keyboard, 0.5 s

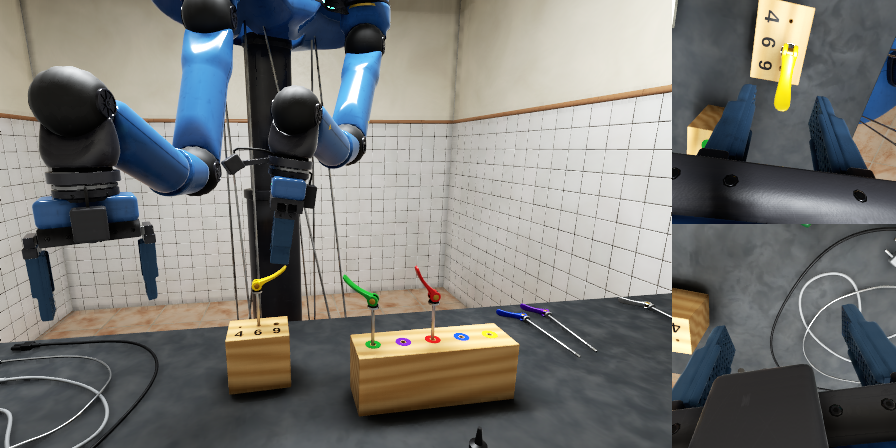R -284 174 406, 0 100 0, -84 0 -54, 94. L -94 165 566, -15 99 -3, -19 0 98, 46. Base. Camera 389, 0 21 98, 100 1 0

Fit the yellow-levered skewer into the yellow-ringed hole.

L> d1 f34 x17
